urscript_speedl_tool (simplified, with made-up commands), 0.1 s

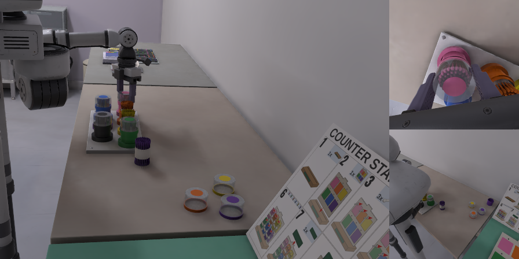R -218 465 1484, 0 100 0, 74 0 -67, 57. Base. Camera 544, 3 36 93, 100 -8 0

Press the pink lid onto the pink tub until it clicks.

speedl(in_tool([0.000, 0.000, 0.048, 0.00, 0.00, 0.00]), a=5)
rq_move(146)
set_base([0.000, 0.000, 0.00])
